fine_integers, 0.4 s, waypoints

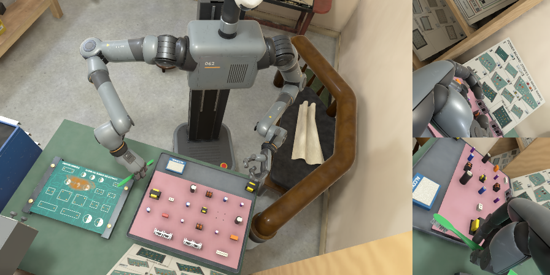R 415 -366 104, 6 -5 -100, 64 77 0, 7, tips 17 35 123, 25 59 125, 6 57 125, -13 54 121. L 480 57 176, 25 -97 1, -95 -25 21, 12, tips 17 -27 107, 26 -66 109, 6 -44 75, -13 -40 67. Base. Camera 863 -225 1164, -48 13 -87, 11 99 8
41535,-36567,10356,10435,28864,-445,718,1679,3453,12322,2460,5924,12480,560,5718,12460,-1323,5443,12111,47989,5699,17647,14577,-8976,12458,1186,1745,-2665,10723,2572,-6617,10869,560,-4383,7472,-1312,-4045,6668,0,0,0

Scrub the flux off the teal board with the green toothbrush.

39116,-43273,10285,14570,27063,-752,0,2038,6349,11021,2361,4137,11761,560,4768,12064,-1328,4916,11873,47978,5699,17647,14585,-8972,12467,1233,1751,-2660,10724,2597,-6621,10865,560,-4375,7418,-1323,-3986,6621,9,1,1
